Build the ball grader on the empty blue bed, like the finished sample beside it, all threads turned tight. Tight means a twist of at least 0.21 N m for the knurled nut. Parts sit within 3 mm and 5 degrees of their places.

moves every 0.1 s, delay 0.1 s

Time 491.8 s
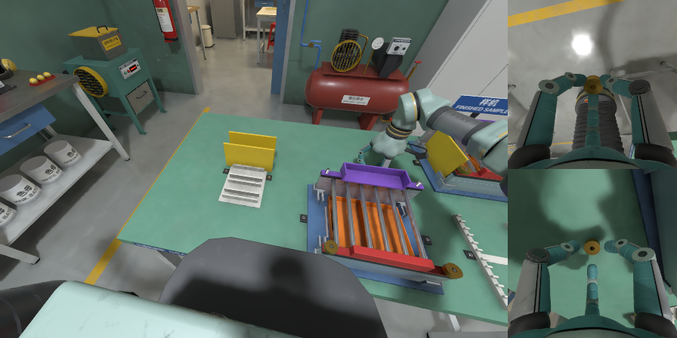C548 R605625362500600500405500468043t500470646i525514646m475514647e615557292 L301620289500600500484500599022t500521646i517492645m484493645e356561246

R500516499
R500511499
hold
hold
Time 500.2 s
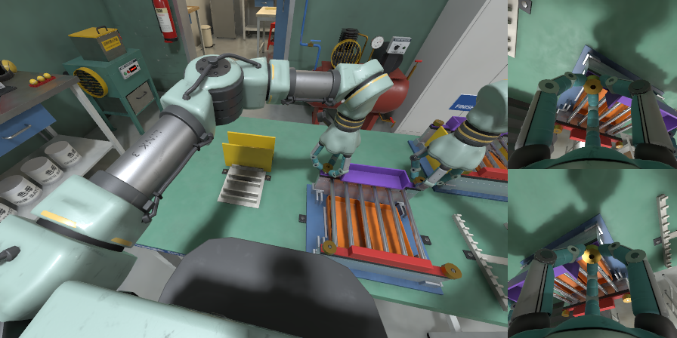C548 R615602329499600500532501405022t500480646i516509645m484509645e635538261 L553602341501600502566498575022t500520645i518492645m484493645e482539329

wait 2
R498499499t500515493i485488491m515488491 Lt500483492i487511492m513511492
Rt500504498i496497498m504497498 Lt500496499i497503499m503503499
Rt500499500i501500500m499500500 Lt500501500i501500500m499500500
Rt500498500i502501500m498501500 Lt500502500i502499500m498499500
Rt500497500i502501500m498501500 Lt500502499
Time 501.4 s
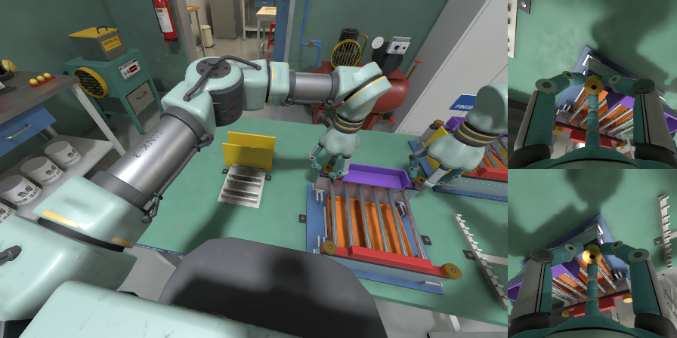C548 R614602329499600500532500405029t500476646i520511646m481511646e635538261 L553602341501600502566498575029t500525645i520491645m481491646e482539329

R499479500500495498500 L500479500499496501500m498499500
R498481500500482498500t500499500i501500500m498501500 L500482500499481501500t500499500
R498489499500468499500t500504501i497498501m503498501 L499489500499465500500t500497501i496500501m505501500e504502498
R498495499500458500500t500510501i492495501m509495501 L498496500500454500500t500491501i491503501m510504500e503509500
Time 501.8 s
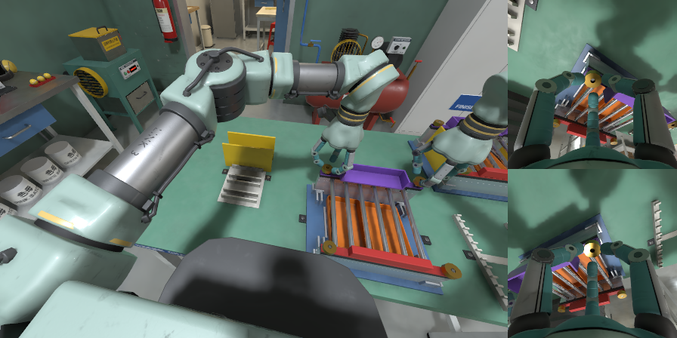C548 R614597329500600500542500409030t500477646i520511646m480511646e634536262 L553597341500600500557500582030t500524645i520490645m480490646e483536328

R499498499500454500500t500511501i491495501 L498499499500449500500t500490501i491504501m510504501
R499498500500453500500t500501499i498499499m502499499 L498499499500448500500t500490500i496502500m504502500
R499498499500453500500t500502500i498500500m502499500 L499499499500448500500t500495500i496502500m503501500
R499498499500453500500t500502499i498499499m502499499 L499498499500449500500t500500499i498501499m502501499
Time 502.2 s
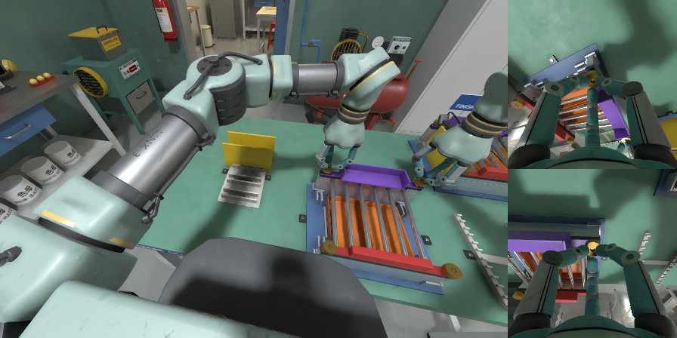C548 R614597329500600500581500442014t500485646i513507646m487507646e634534261 L553597341500600500504500600011t500513646i512493647m489494647e483538328

R499498499500453500500 L499499499500448500500t500500501i499500500m501500500
R499499499500453500500 L498499499500448500500t500499500i499500500m501501500
R499499499500453500500t500501500 L498499499500448500500i499500500m501500500
R499499499500453500500 L498498499500449500500m501500500
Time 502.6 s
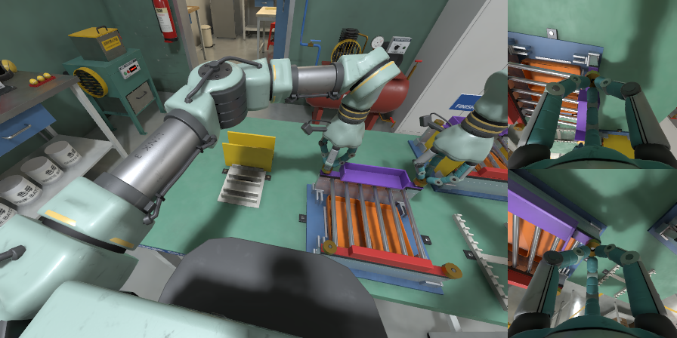C548 R614597329500600500600500492009t500488646i511506646m489506646e634533262 L553597342500600500447500585008t500512647i511494646m490494646e484540328

R499498499500453500500t500499501i501501501m499500501 L499499499501449500500
R499498499500453500500t500499500i499500500m500499500 L499499498501448500500
R499498499500453500500t500501500m501500500 L499499499501448500500
R498498499500453500500t500501500i499500500m501500500 L498498499500448499500m499500500e504513501
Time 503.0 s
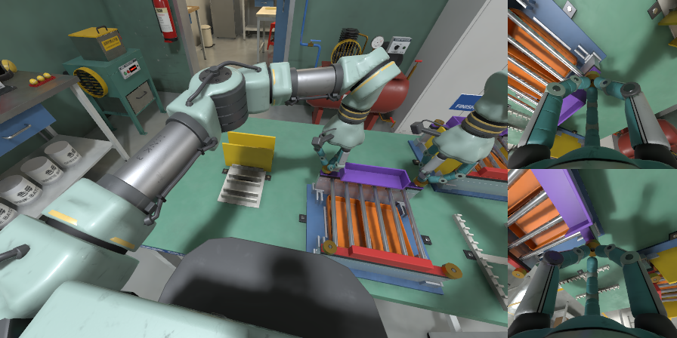C548 R615597329500600500586500550009t500487646i511506646m489506646e633531261 L553597342499600501406499534007t500512646i510494646m491494646e484542329

R498499499500453500500t500501500 L498499499500448499500
R498501499500453500500i500499500m501499500 L498501499500448499500
R499504499500465499500 L498504499500461500500
R499506499500500500500t500501500i499499500 L499507499500497500500
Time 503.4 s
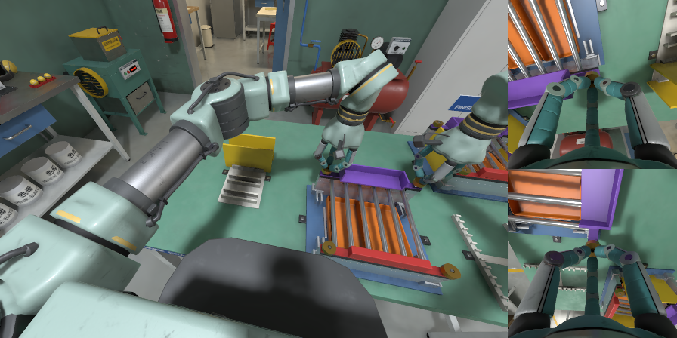C548 R614598329500600500550500586007t500488646i511506646m490506646e633531262 L553598342500600500402500478007t500512646i510494646m490494646e484548329

R499507499500537500500 L499508498500536500500
R499505499500563500500 L499506498500562500500
R499504499500573500500t500499500 L499505499500573500500
R499504499500577500500t500499501m499500501 L499504499500577501500i500501500m502500500
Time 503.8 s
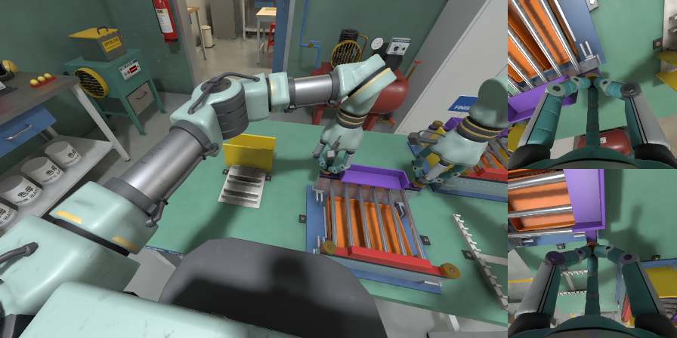C548 R615599330500600500587500550005t500490646i510505646m491506646e634533263 L553599342500600501404500528007t500511646i509494646m489495646e484546330

R500504499500578500500t500498501i500501501 L499504500500578501500
R500504499500578500500 L499504499500578501500
R500504498500578500500m498499501 L499504499499578500500
R499504498499578500500t500498501 L499504499499578500500e502498499
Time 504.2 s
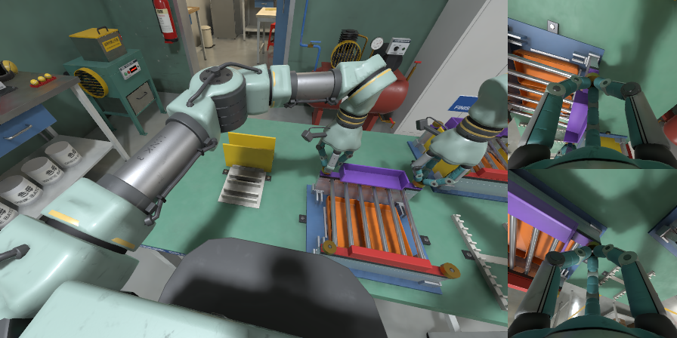C548 R615599330500600501594500465005t500489646i510505646m491506646e635536262 L553599342500600501460499592007t500512646i510494646m489496646e484541329

R499504498499578501500t500498501i500502501e500508502 L499504499499578501500
R499504498499578501500 L499504498500578501500
R499504498500577500500t500497501i500503501m497499501 L499504498500578501500
R498504498499577500500 L499504498500578500500
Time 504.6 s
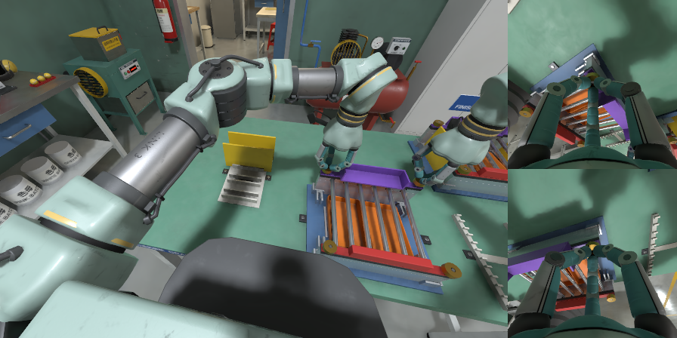C548 R615599330500600501533501406005t500489646i510504646m491506646e635537262 L553598342500600501545499589006t500511646i510495646m490496646e484538328

R498504498499577500500 L499504498499578500500
R498504498499578501500i499504501 L499504498499578501500
R498504498500578501500t500498502m496500502 L499504498499578501500
R498504498500578500500 L499504498500578501500
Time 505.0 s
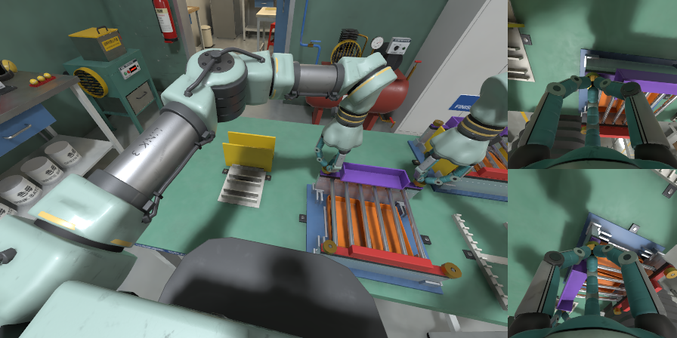C548 R615599330500600500449500414006t500489646i510504646m491505646e635540262 L553599342500600501598500522006t500511646i510495646m491496646e484535328

R498504498500578500500i499505502 L499504498499577500500
R498505498499578501500t500497501 L498504498500578500500
R499505498499578501500i500503501m497501501 L498504498499578501500
R499505499499578501500i501504501 L498504498500578501500
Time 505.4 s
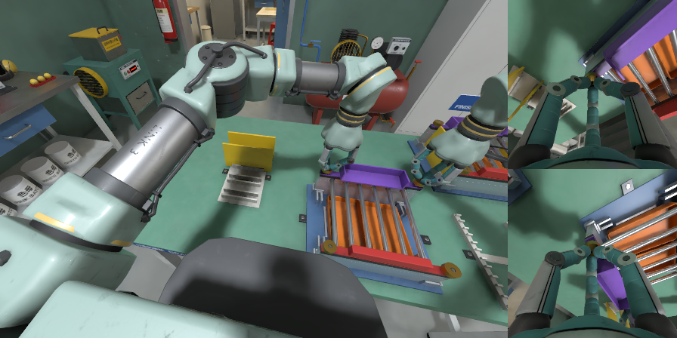C548 R615598330500600501404501474006t500488647i509506647m489504647e636542263 L553599342500600501586500448006t500511646i510494646m491496646e484533327

R499505499499578501500m498503501e500511502 L499504498500578501500
R499505499500578500500e500511502 L498504498500578501500
R499505498500577500500i502503501e500512502 L498504498499578501500
R499505498500577500500t500499501m498503501e500513502 L498504498499577501500
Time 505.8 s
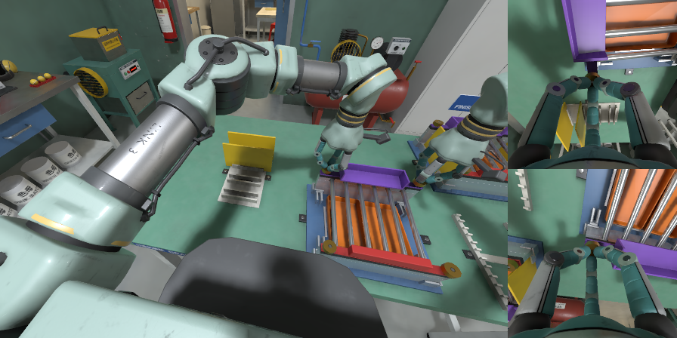C548 R615599330501600501425500566007t500488647i509506646m489504647e636546263 L553599342500600501504501400005t500510646i510494646m491496646e485531327

R499505498499570501500e499513504 L498504499499570501500
R498504499499549501500i503503501m499503501e499509503 L498504499500549500500
R498504499
Ri503502501
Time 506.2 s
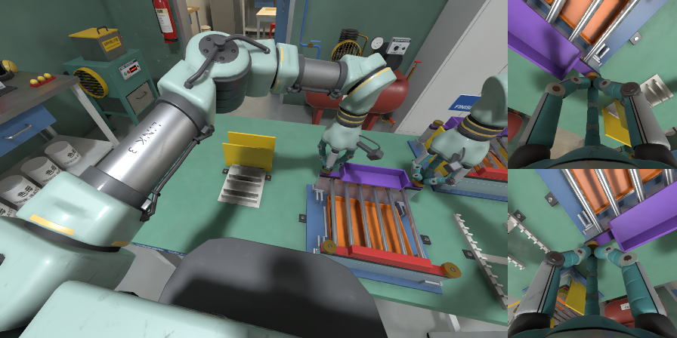C548 R615599330500600500475500597007t500489646i509507646m489505646e636548263 L553599342500600501447501415005t500510646i510494646m491496646e485530327

R498504499500503500500
Ri503501502m499503502
Rt500497502i503500502
L499504499499500501500
R498497499499483500500i503500501m499503501 L499497499499483501500m500499500
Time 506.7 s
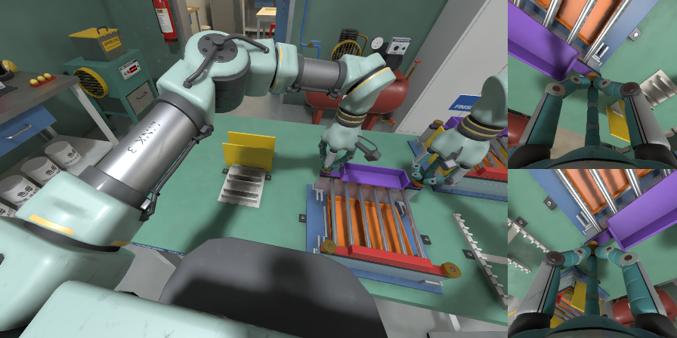C548 R615599330501600500480500598007t500489647i510507647m490505647e636548263 L553599342501600501444501417005t500510646i510494646m491496646e485530327

R498488499499458500500t500497501i503499501 L499487499500459501500t500502501i501500501m498498501
R498488499500437500500m500503501 L499487499500438500500t500503501i502499501m497498501e501499499
R498493499500427501500t500500499i499499500m501500500 L499493498501427499500e500504501
R498500497500423500500t500502499i498499499m501498499 L498501497500423499500t500502500e500511503
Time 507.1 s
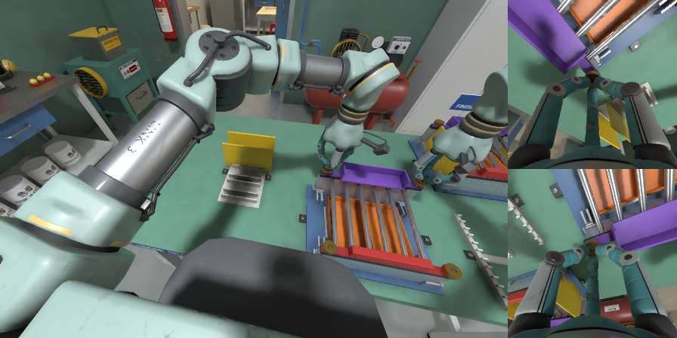C548 R614596329500600500437500578011t500486648i512506648m489508648e635544262 L553596342500600500486500401009t500513647i511493647m489494647e484529325

R498502498500422500500 L498503498500422500500t500498500i499501500m501501500
R499501499500422500500 L498501499500422500500t500498499i498502499m502501499
R499499500500422500500 L499500499500422500500t500499500i499501500m501500500
R499499499500422500500 L499499499500422500500t500499500m501500500
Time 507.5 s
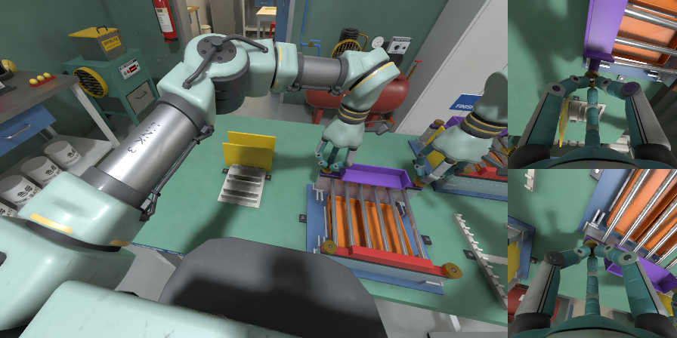C548 R614597329500600500400500501007t500488647i510506647m490506647e635542262 L553597342500600500568500427008t500512646i510494646m489494646e484531326

R499498499500422500500 L499499499500422500500
R499498499500422500500 L498499499501421500500
R499498499500422500500 L498499499501422500500
R498498499500422500500 L498499499501422499500e501512503
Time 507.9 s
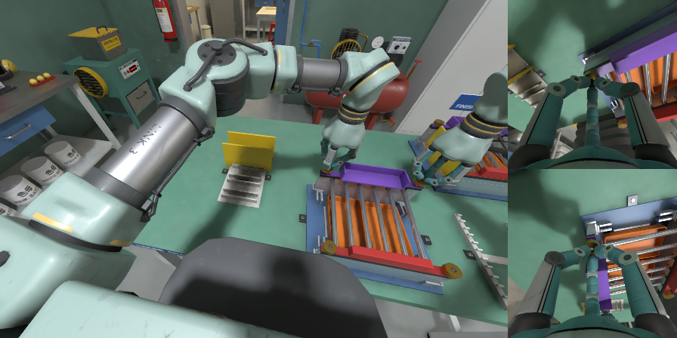C548 R614597329500600500429500430007t500488647i510506647m490506647e635539262 L553597342500600500600500496007t500511646i510494647m490494647e484532327

R498498499501422500500 L499499499500422499500
R498499499500422500500 L498499498500422499500
R499499499500422500500 L498498499500422500500
R499499499500422500500 L499498499500422500500
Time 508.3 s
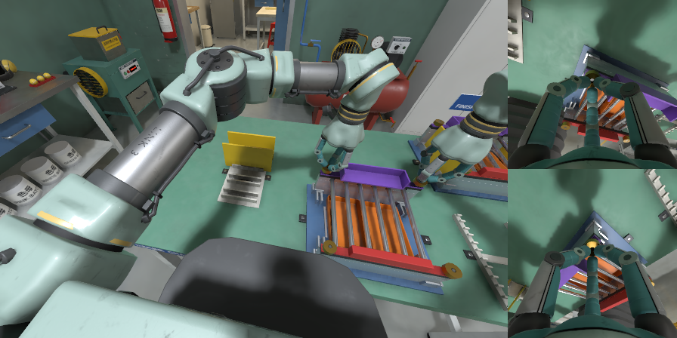C548 R614597329500600500510500400007t500488647i510506647m490506647e635537262 L553597342500600500565500576007t500511646i510494647m490494647e484536328

R499498499500422500500 L499499499500421500500
R499498499500422500500 L499499499500422500500
R499498499500422500500 L498499498500422500500
R499498499500422500500e497491502 L498499499500422500500
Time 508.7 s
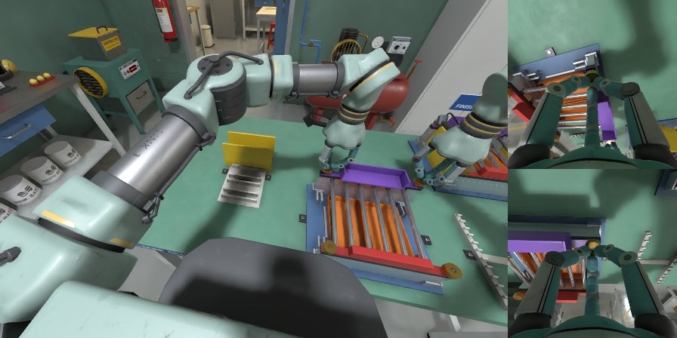C548 R614597329500600500589500455007t500488647i510506647m490506647e634534262 L553597342500600500471500596007t500511646i510494647m490494647e484539328

R499499499500422500500 L498499499500422500500
R499500499500422500500 L499500499500422500500e503516500
R498503499500423500500 L499503499500423500500
R499505499500457500500 L499506499500457500500
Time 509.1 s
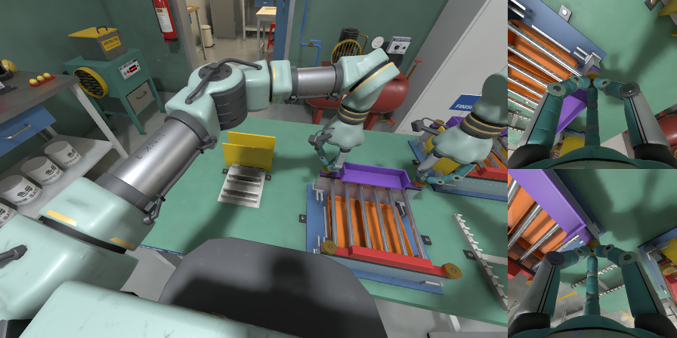C548 R614597329500600500591500541007t500488647i510506647m490506647e633531262 L553597342500600500407500538007t500511646i510494647m490494647e484543329

R499507499500506500500 L499508499501505500500
R499507499500548500500 L499507499501548500500
R499506499500569500500 L498507499500570500500
R499506499500577500500 L498507500499577500500t500501500
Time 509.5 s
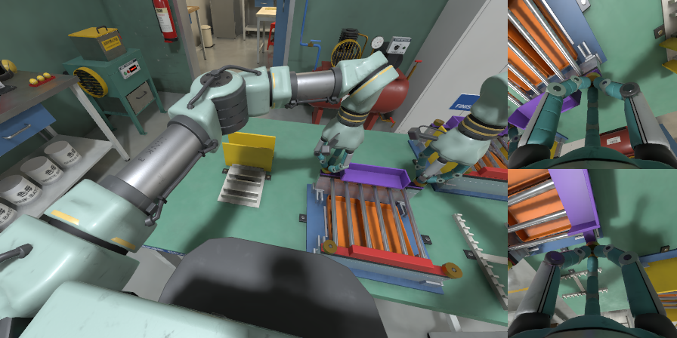C548 R615598330500600500593500538007t500489646i511506647m490507646e634533263 L554598342500600501409500541006t500511646i510494646m489495646e484542329

R500506499500579500500i499500500 L499506500499579501500
R500506499500580501500m499498500e501507502 L499506500500579501500t500501501
R500506499499579501500e501508502 L499506500500580500500m501498501
R499506498499580501500 L499506500500580500500
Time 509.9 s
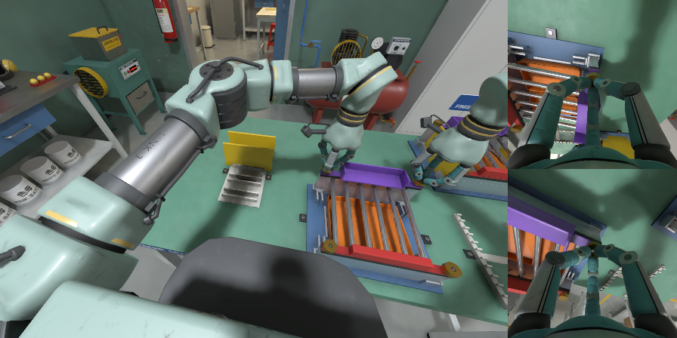C548 R615598330500600501588500453007t500489646i511505647m491507646e635535263 L554598342500600500473500596006t500511646i510494646m490495646e485539329

R499506498499580501500 L500506499500580500500
R499506498499580500500i498501500 L500506499500580501500e502499498
R499506498499579500500m499499501 L500506499500580501500i500500501
R499506498499579501500 L499506499500580501500t500502501m500498501
